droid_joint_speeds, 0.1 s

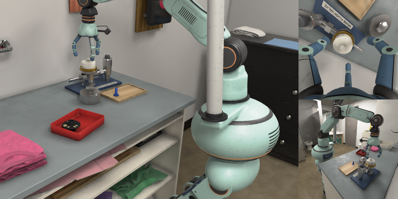R joints -12 41 60 -1 71 -81, 606 129 176, -1 1 -100, -6 100 1, 102, tips 0 -59 147, 51 30 147, -51 29 146. Torso joints 268. Base. Camera -522 1158 607, 55 -74 -39, -79 -61 7

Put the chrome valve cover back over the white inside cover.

[-0.23, -0.30, 0.58, -0.04, -0.27, -0.41, 0.28, 0.000, 0.000, 0.000, 0.000, 0.000, 0.000, 0.000, 0.000, 0.000, 0.000, 0.000, 0.000, 0.00]
